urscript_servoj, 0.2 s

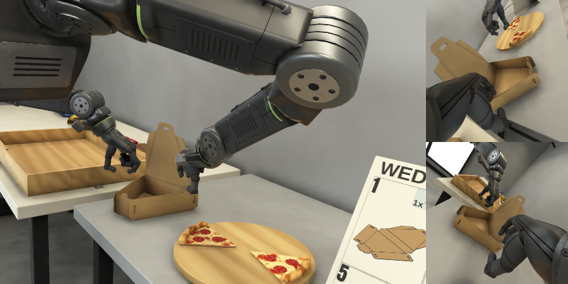R joints 67 66 -111 122 36 -7 22, 378 -124 907, 14 28 -95, 42 85 31, 26, tips 13 13 91, 13 66 92, 5 37 62, -8 34 55, -18 33 50. L joints 31 53 -65 121 46 -48 5, 385 103 876, 0 -1 -100, -53 85 -1, 18, tips 14 -17 90, 14 -61 92, 5 -36 62, -8 -34 54, -18 -33 48. Torso joints 806. Base. Camera -242 -665 1190, 78 59 -21, 61 -79 7
servoj([1.1740, 1.1540, -1.9438, 2.1340, 0.6201, -0.1170, 0.3882]) # right
rq_move(174) # right
set_thumb([0.013, 0.013, 0.091]) # right
set_index([0.013, 0.066, 0.092]) # right
set_middle([0.005, 0.037, 0.062]) # right
set_ring([-0.008, 0.034, 0.055]) # right
set_little([-0.018, 0.033, 0.050]) # right
servoj([0.5334, 0.9166, -1.1291, 2.1060, 0.8014, -0.8417, 0.0904]) # left
rq_move(197) # left
set_thumb([0.014, -0.017, 0.090]) # left
set_index([0.014, -0.061, 0.092]) # left
set_middle([0.005, -0.036, 0.062]) # left
set_ring([-0.008, -0.034, 0.054]) # left
set_little([-0.018, -0.033, 0.048]) # left
set_torso([0.806])
set_base([0.000, 0.000, 0.0000])

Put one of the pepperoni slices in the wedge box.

servoj([1.1763, 1.1531, -1.9454, 2.1347, 0.6206, -0.1220, 0.3876]) # right
set_thumb([0.013, 0.014, 0.091]) # right
set_index([0.013, 0.066, 0.091]) # right
set_middle([0.005, 0.037, 0.063]) # right
set_ring([-0.009, 0.034, 0.055]) # right
servoj([0.5343, 0.9184, -1.1290, 2.1081, 0.8044, -0.8433, 0.0903]) # left
rq_move(196) # left
set_thumb([0.014, -0.018, 0.090]) # left
set_index([0.014, -0.060, 0.092]) # left
set_ring([-0.008, -0.034, 0.055]) # left
set_little([-0.018, -0.033, 0.049]) # left
set_base([0.000, 0.000, 0.0001])
